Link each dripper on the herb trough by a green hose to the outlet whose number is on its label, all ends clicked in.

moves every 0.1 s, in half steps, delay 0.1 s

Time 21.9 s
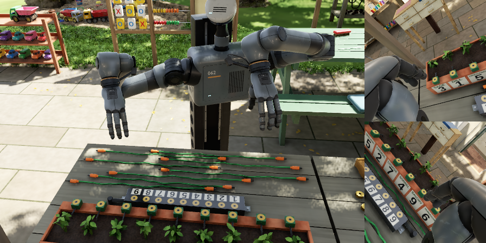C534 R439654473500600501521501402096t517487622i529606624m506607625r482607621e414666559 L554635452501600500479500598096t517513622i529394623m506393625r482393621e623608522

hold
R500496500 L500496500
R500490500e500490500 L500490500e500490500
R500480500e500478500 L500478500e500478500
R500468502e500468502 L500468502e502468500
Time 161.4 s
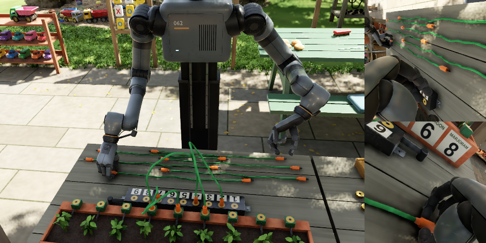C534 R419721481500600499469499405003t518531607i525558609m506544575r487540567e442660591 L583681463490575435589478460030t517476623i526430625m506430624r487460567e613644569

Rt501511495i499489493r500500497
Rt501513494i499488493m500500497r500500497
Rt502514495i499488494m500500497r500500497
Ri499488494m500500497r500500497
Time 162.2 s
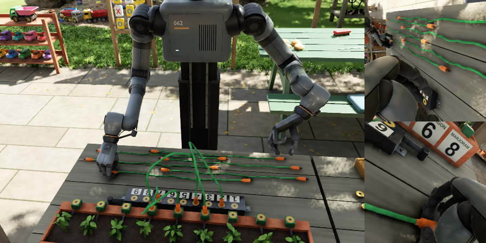C534 R419721482500600500470500405000t516534606i525556608m506544568r487540560e442660591 L583681463490575435589478460030t517476623i526430625m506430624r487460567e613644569

R500502502
R500486502m500500497
R502466499r500501499
R513446491498500500500
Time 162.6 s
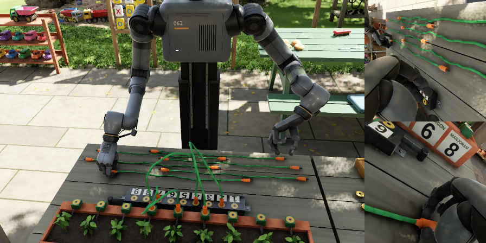C534 R419719482500600500470500405000t516534606i525556608m506544565r487541557e442660592 L583681463490575435589478460030t517476623i526430625m506430624r487460567e613644569

R525434483497498497500
R540424471493496494500 L500500500500498500500
R553418460492494492500
R561414453492492492500
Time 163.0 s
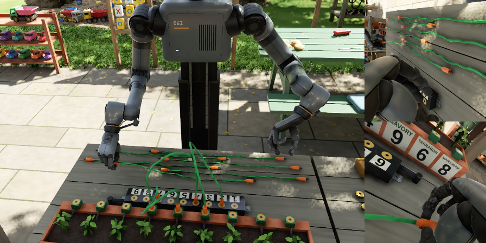C534 R426704477503600496472497404000t516534606i525556608m506544564r487542557e442660591 L583681463490575435589478461030t517476623i526430625m506430624r487460567e613644569

R563410452492492492500e474502463
R566410450490492491500e469502457
R563410452490492491500
R563410452490492491500
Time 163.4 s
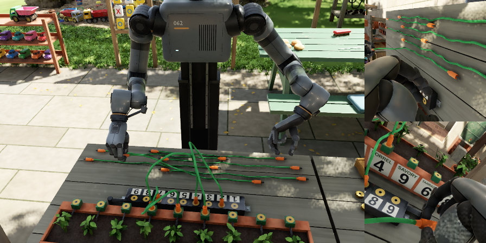C534 R440685466509599490477492403000t516534606i525556608m506544564r487542557e439661583 L583681463490575435589478461030t517476623i526430625m506430624r487460567e613644569

R565410452490492491500t505513494m500501499r500501499
R567410455492492490500
R565408460490492489500e484494430
R565406469490492491500e479490435
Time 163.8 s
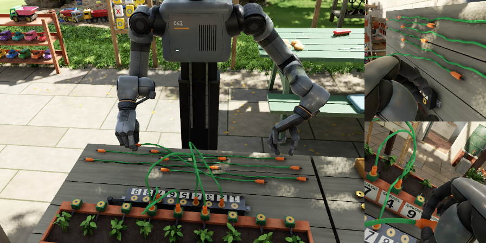C534 R454666456517597484482487402000t516534606i525556608m506545563r486543556e441662569 L583681463490575435589478461030t517476623i526430625m506430624r487460567e613645569

R563404476490492491500e499490436 L495500503
R566402481490492489500e517490432 L488504505
R568402484490494489500e501484428 L480508507
R568400484490494491500e492476424 L469510511
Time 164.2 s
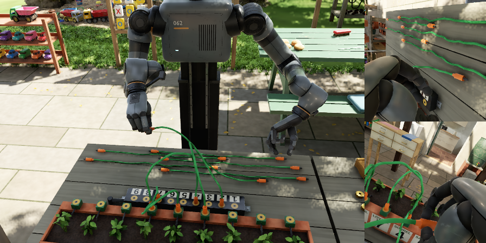C534 R468645451524595478486481403000t516534606i525556608m506545563r486543556e440660555 L581682463490575435589478461030t517476623i526430625m506430624r487460567e613645570

R565402485490492491500 L457512514
R563404485490492491500e505468421 L451514517
R563406485492492492500e499462421 L450514519500498500500
R555414485492492492500e507462432 L452514519
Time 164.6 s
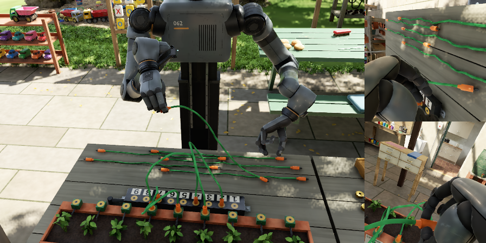C534 R483624448530591473490475404000t516534606i525556608m506545563r486543556e440654538 L572684466490575435590478461030t517476623i526430625m506430624r487460567e611646572

R549426485490492489500e517470449 L453514517
R538442487490492489500e503474462 L453514515
R528456488492494492500e487476470 L460512513
R517472490493496494500e488482481 L470508511
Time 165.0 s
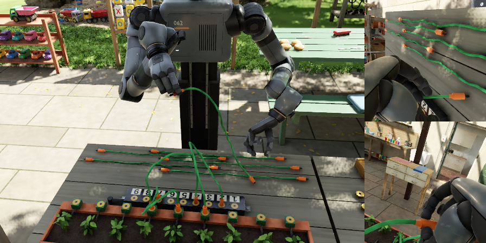C534 R493609444538587469494469405000t516534606i525556608m506545563r486543556e441647526 L562687470491575435590478462030t517476623i526430625m506430624r487460567e607648574

R510482492 L480506507
R505490497499498498500
hold
L502500500
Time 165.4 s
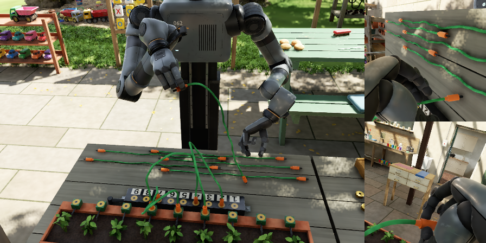C534 R495606443540586468495467406000t516534606i525556608m506545563r486543556e440644523 L558688471491575435590478462030t517476623i526430625m506430624r487460567e606649575

hold
hold
hold
Rt506513493i499487492
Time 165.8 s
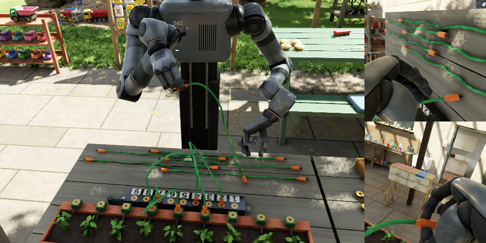C534 R495606443540586468495467406000t516534606i525556608m506545563r486543556e440645523 L559688471491575435590478462030t517476623i526430625m506430624r487460567e606649575

hold
hold
hold
hold
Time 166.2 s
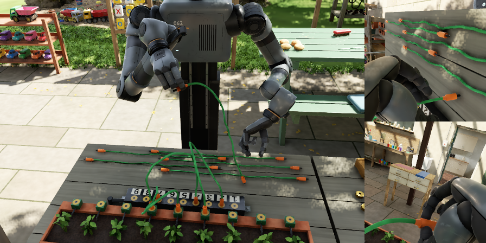C534 R495606443540586468495467406000t517534606i525556608m506545563r486543556e440645523 L559688471491575435590478462030t517476623i526430625m506430624r487460567e606649575

L483518504499500496500
L467538508498502493500
L459548506498502491500
L463550501498502491500
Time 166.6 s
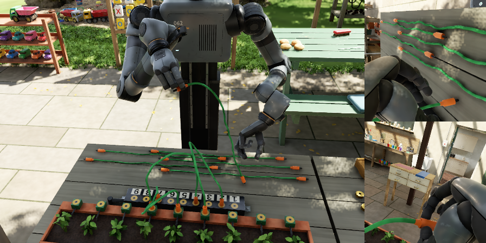C534 R495606443540586468495467406000t517534606i525556608m506545563r486543556e440645523 L554694472493575434589475461030t517476623i526430625m506430624r487460567e605650575

R500500500 L473550491498502491500e477516486
L484546482498502491500
L492540475
L497532472
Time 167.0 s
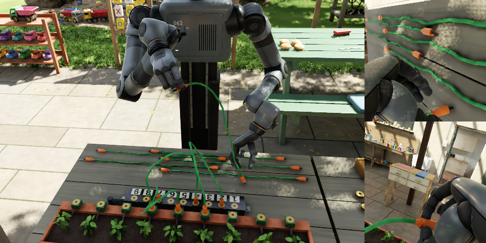C534 R495606443540586468494467406000t517534606i525556608m506545563r486543556e440644523 L549704469497574433586468461030t517476623i526430625m506430624r487460567e600653572

L497520479500500498500
L499512487
L499504496
hold
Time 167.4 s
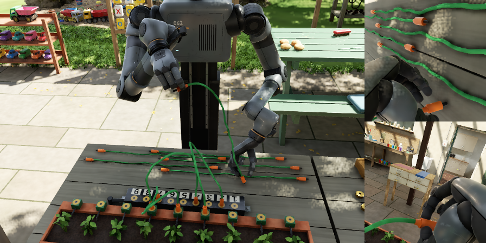C534 R495606443540586468494467406000t517534606i525556608m506545563r486543556e440644523 L549708465498574433586468461030t517476623i526430625m506430624r487460567e599654568

hold
L500500500
hold
hold
hold
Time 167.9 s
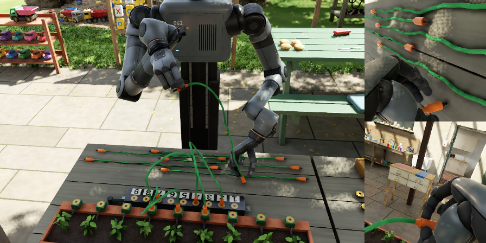C534 R495606443540586468495467406000t517534606i525556608m506545563r486543556e440644523 L549708465497574433586468461030t517476623i526430625m506430624r487460567e599654567

hold
hold
hold
hold
hold
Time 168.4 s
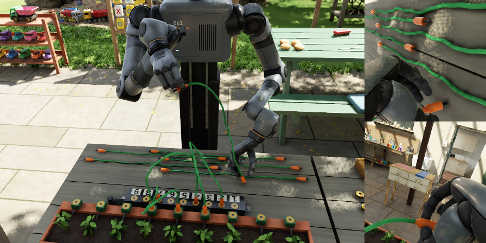C534 R495606443540586468495467406000t517534606i525556608m506545563r486543556e440644523 L549708465497574433586468461030t517476623i526430625m506430624r487460567e599654567

L496504493501500504500
L493508486500498508500t500497500i500502500m500502500
L496508484500498508500t500495500i500504500m500504500
L497506489i500504500
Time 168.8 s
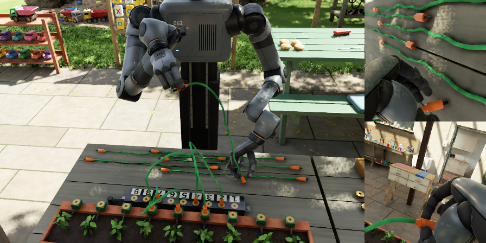C534 R495606443540586468495467406000t517534606i525556608m506545563r486543556e440644523 L548709463495574433588471461028t517475623i526431625m506431624r487460567e599655566

L499504496501500502500t500496500i500505500m500504500
Lt500496500i500505500m500504500
Li500505500m500504500
Lt500496500i500505500m500504500
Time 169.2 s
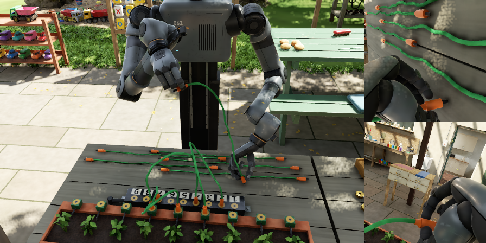C534 R495606443540586468495467406000t517534606i525556608m506545563r486543556e440644523 L548710462494575434588473461017t517470623i525437625m506436624r487460567e598655565

Lt500496500i500505500m500504500
Lt500496500i500505500m500504500
Lt500501500i500500499m500504500
Li500499500m500504501
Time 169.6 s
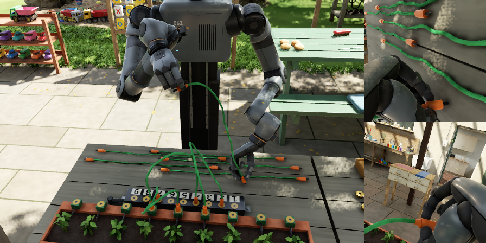C534 R495606443540586468495467406000t517534606i525556608m506545563r486543556e440644523 L548710462494575434588473461010t516467624i525441625m506441624r487460567e598655565

Lm500504501
Lm500505500
Lm500506500
Lt501495499i500503499m500503498
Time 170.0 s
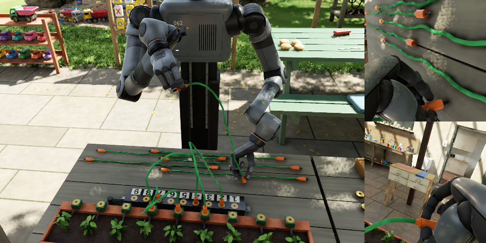C534 R495606443540586468495467406000t517534606i525556608m506545563r486543556e440644523 L548710462494575434588473461010t517469624i525439625m506446625r487460567e598655565

Lt501489497i499506498m500504497r500500497
Lt501486496i499507498m500505496
Lt501486496i499507498m500506497r500500497
Lt502484495i499508497m500507496r500500497
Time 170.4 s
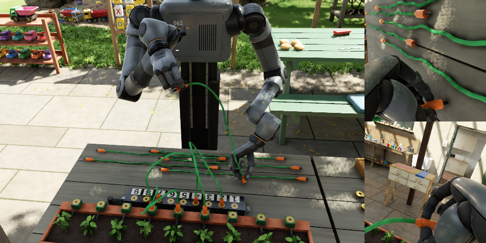C534 R495606443540586468495467406000t517534606i525556608m506545563r486543556e440644523 L548710462494575434588473461006t517466623i525441625m506447624r487460564e598655565

Lt502482494i499509497m500508496r500500497
Lr500500497
Lr500500497
R493510504 L498494500498500500500i499510497m500508496
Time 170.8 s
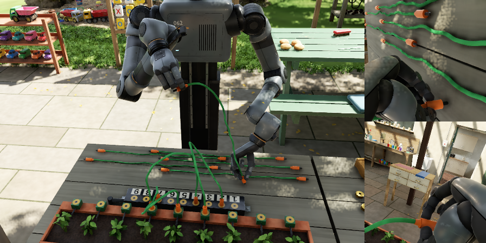C534 R495606443540586468495467406000t517534606i525556608m506545563r486543556e440644523 L548710462494575434588473461005t517466623i525442625m506447624r487460561e598655565

R472540514503500497500 L498478500494498499500r500499497
R450570521506500493500 L499458498492498500500e499500512
R436588527506500491500 L498438491490498500500e500500508
R429594530506500491500 L496422483490496500500t502482494m500509496r500499499e501500496
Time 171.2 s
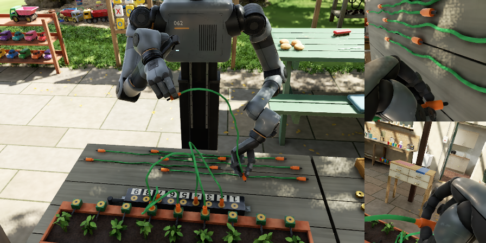C534 R488616446543585470494470405000t517534606i525556608m506545563r486543556e437650531 L548704462495572431588471463005t516466623i524442625m506447624r487459558e598655566

R429598530508500492500 L495410472490496500500e502500482
R431598530508500492500 L495400464490496500500e504500468
R433598529508502494500 L492396459488496499500e502500457
R433598529508502494500 L483396461488498499500e496502450
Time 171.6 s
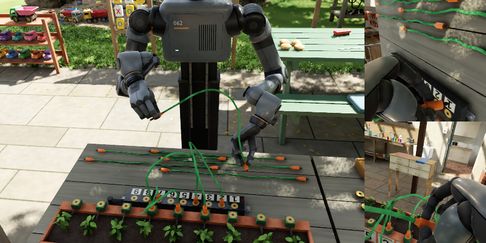C534 R473637453548584474491476403000t518534606i525556608m506545563r486543556e431658554 L547684455497566425589468468004t516466623i524442625m506448624r487458557e599655563

R433600531508500492500 L467400467490498500500e489504446
R439600530508500492500 L449404473490496500500e479506441
R458602529508500492500 L431412479488496499500e470506439
R479608526508500492500 L419418484488496499500e462506435
